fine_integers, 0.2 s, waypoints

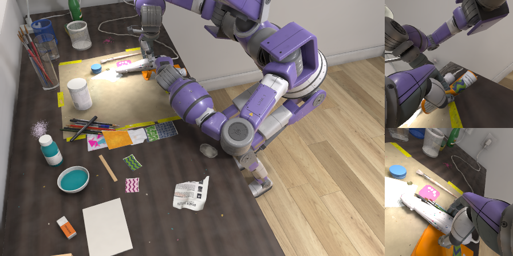R 446 -222 39, 3 22 -97, -11 -97 -22, 64, tips 15 8 124, 21 86 125, 4 86 125, -13 87 122. L 418 -112 24, -8 -47 -88, 27 84 -47, 0, tips 16 -39 123, 17 -54 124, 7 -45 62, -10 -43 56. Camera 788 844 770, -32 -63 -71, -89 45 0
44585,-22212,3858,-29122,1578,-220,6360,1504,751,12406,2105,8603,12497,394,8618,12523,-1251,8670,12192,41790,-11158,2445,-4360,-30074,7644,0,1570,-3912,12309,1686,-5368,12419,675,-4527,6241,-987,-4273,5551

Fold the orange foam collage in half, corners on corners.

44571,-22244,3400,-29123,1599,-236,6323,1509,747,12406,2102,8622,12497,398,8613,12522,-1247,8641,12189,41787,-11609,2439,-4363,-30090,7659,0,2063,-7528,10292,2378,-2061,10267,670,-4501,6309,-983,-4218,5565
